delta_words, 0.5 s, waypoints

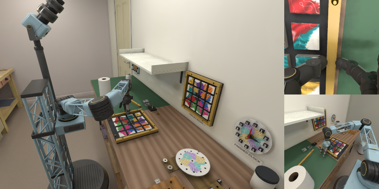R -139 717 1177, -1 100 3, -40 -3 91, 15, tips 0 -21 175, 30 103 173, 0 17 177, -30 96 176. Base. Camera 1734, 0 42 91, 100 -1 0

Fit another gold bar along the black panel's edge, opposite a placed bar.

R down 3 tipaway 0 close 14t500501500i500501500m500499500r500500500 B500500500
